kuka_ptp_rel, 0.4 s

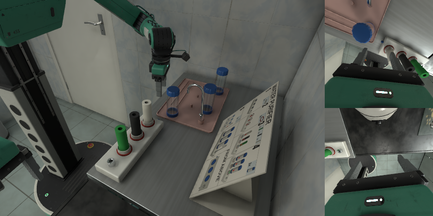R joints 32 73 -42 115 -106 88 -145, 466 -433 1066, 0 0 -100, 0 -100 0, 110. L joints 43 31 -58 102 52 -100 65, 536 141 986, -1 0 -100, 16 -99 0, 68. Torso joints 834. Base. Camera 798 -483 1429, -30 72 -63, 93 38 -1

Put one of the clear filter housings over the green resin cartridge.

R: PTP_REL {A1 -0.01, A2 0.08, A3 0.03, A4 0.05, A5 0.07, A6 -0.02, A7 -0.01}
L: PTP_REL {A1 -1.29, A2 3.61, A3 5.67, A4 -2.98, A5 0.76, A6 0.46, A7 9.91}
L: GRIP(79.7)
SET_torso({t1 -0.9})
